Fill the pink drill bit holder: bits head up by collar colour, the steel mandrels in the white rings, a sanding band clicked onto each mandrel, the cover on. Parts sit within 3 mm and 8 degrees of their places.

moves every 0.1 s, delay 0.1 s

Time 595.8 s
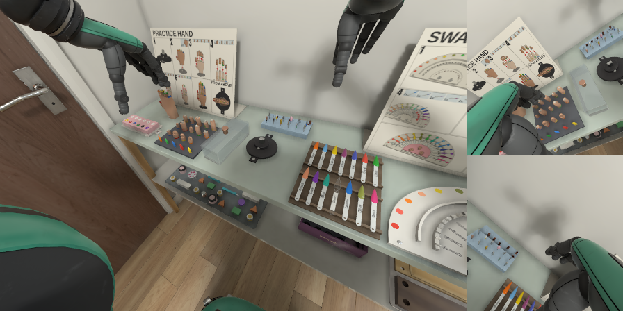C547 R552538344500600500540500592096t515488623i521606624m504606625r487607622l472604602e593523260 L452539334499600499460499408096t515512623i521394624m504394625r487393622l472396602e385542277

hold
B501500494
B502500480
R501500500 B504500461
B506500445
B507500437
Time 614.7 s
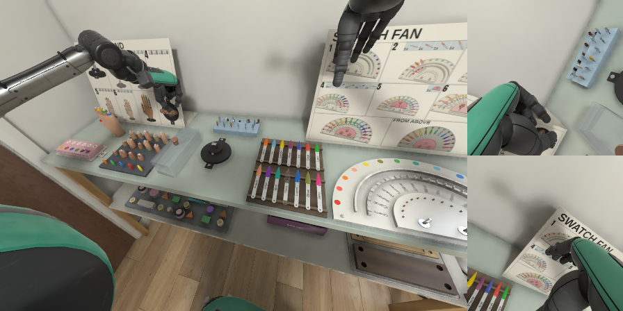C547 R552538344500600500540500592096t515488623i521606624m504606625r487607622l472604602e593523260 L452567372486597518432504426005t515468625i516439625m506457575r490460566l478461560e390520282

L557500510500513496500
L557503510500513496500
L555511509500512497500
L551520508500512497500
L539531506500510497500
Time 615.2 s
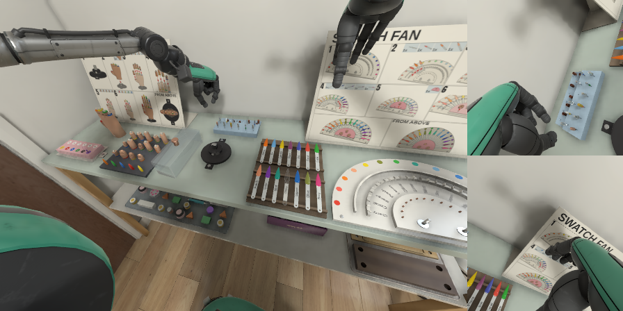C547 R552538344500600500540500592096t515488623i521606624m504606625r487607622l472604602e593523260 L480570376494598519418506442005t515468625i516439625m506457575r490460566l478461560e407507297

L525538505500508497500
L511535503500505498500
L503526502
L500513500
hold
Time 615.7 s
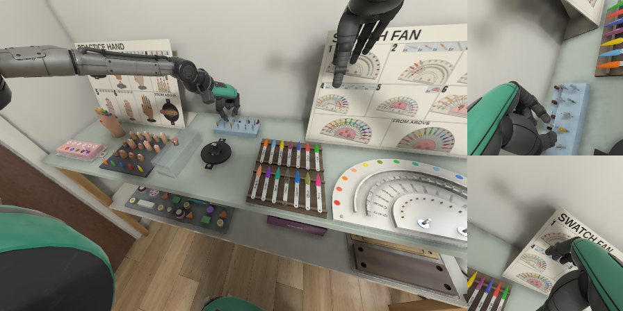C547 R552538344500600500540500592096t515488623i521606624m504606625r487607622l472604602e593523260 L489586378498598518413507451005t515468625i516439625m506457575r490460566l478461560e413512303

L500500500
hold
hold
L500504500
L501508499
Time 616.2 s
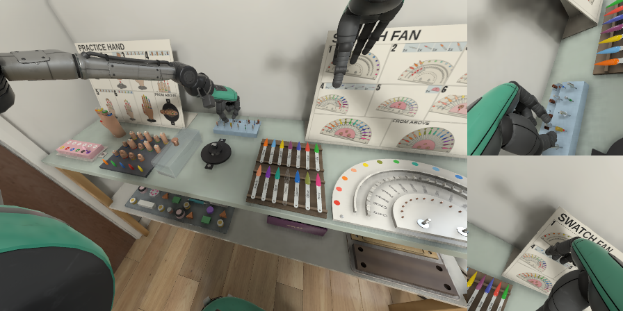C547 R552538344500600500540500592096t515488623i521606624m504606625r487607622l472604602e593523260 L489587378498598518413508451005t515468625i516439625m506457575r490460566l478461560e413512303

L501511499
L500510500
L499508500
L500506500
hold
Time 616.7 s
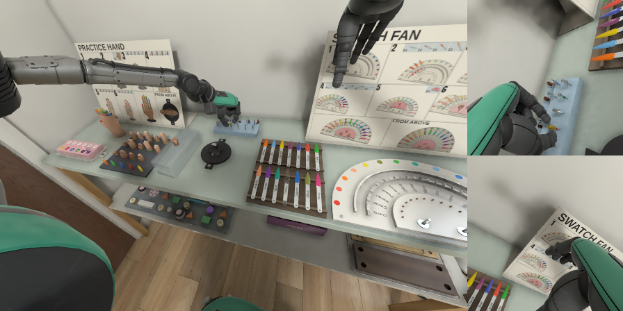C547 R552538344500600500540500592096t515488623i521606624m504606625r487607622l472604602e593523260 L489591378498598518413508451005t515468625i516439625m506457575r490460566l478461560e414513304

hold
hold
Lt500495500i500504500
hold
Lt500494500i500504500
Lt500495500i500505500
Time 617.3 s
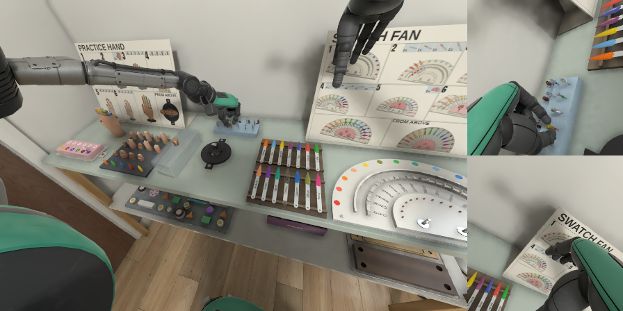C547 R552538344500600500540500592096t515488623i521606624m504606625r487607622l472604602e593523260 L489592378498598519413508451000t515463625i516442625m506457575r490460566l478461560e414513304

Lt500495500
Lt500498499i500502499
Lt501496498i501503498m500500498r500500498l500500499
Lm500500497r500500497l501500497
Lt501494499i501505499m500500497
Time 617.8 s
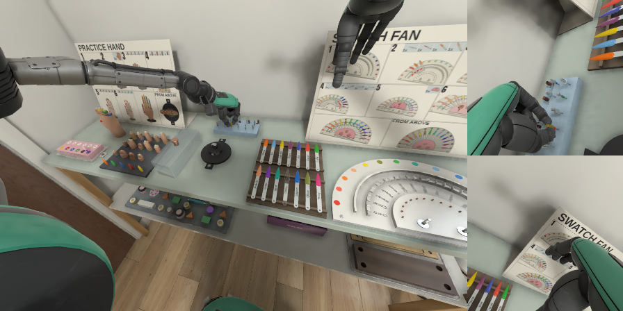C547 R552538344500600500540500592096t515488623i521606624m504606625r487607622l472604602e593523260 L489592378498598518413508451000t515461624i516443625m506457573r490460564l478461558e414513304

Lm500500497r500500498
hold
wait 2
L500498500m500500499r500499499l500499499
L500496500
L500494500
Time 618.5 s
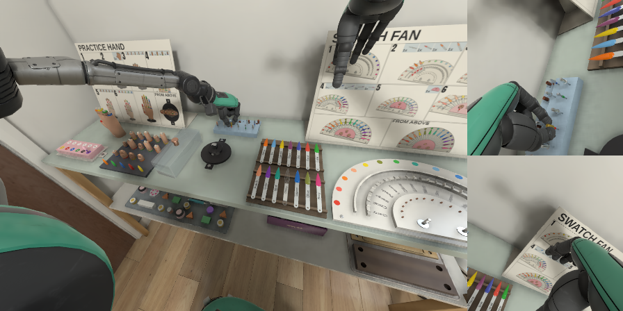C547 R552538344500600500540500592096t515488623i521606624m504606625r487607622l472604602e593523260 L489591378498598518413508451000t515461625i516443626m507456570r490459562l479460556e414513304

L500493499
L500495499
L500497500
hold
hold
